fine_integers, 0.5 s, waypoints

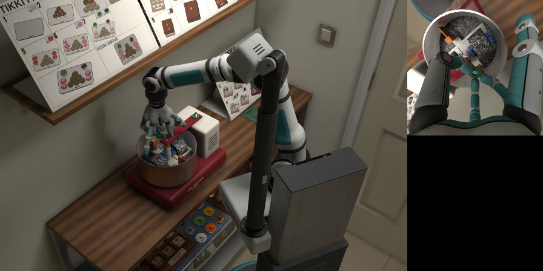R 409 352 1120, 0 1 -100, 89 46 0, 20, tips 0 -20 133, 100 -33 139, 11 15 132, -10 14 133, -100 -33 139. Base. Camera -832 675 2286, 68 -28 -68, -37 -93 0
40855,35160,111994,-16227,-26846,-94,2044,0,-1976,13268,9989,-3253,13943,1065,1459,13240,-998,1357,13286,-10028,-3258,13890,0,0,0

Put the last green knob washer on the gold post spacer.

41740,32495,111326,-15913,-27071,-15,556,0,-1677,13060,9934,-3229,13980,834,1256,13070,-906,1265,13162,-9961,-3265,13915,-2,-1,0
